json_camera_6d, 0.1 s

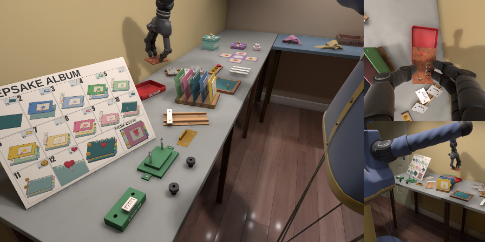R -117 -314 1087, -21 74 64, -72 -55 41, 34, tips 0 -28 176, 15 29 178, -15 28 178. Base. Camera 509, 1 -84 -54
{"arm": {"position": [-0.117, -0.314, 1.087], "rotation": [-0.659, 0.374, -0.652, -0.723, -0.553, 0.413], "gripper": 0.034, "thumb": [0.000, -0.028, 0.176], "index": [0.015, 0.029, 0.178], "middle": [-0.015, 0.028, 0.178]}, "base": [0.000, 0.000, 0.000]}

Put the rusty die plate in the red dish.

{"arm": {"position": [-0.119, -0.313, 1.087], "rotation": [-0.659, 0.372, -0.654, -0.725, -0.546, 0.420], "gripper": 0.019, "thumb": [0.000, 0.000, 0.163], "index": [0.015, 0.006, 0.169], "middle": [-0.015, 0.004, 0.169]}, "base": [0.000, 0.000, 0.000]}
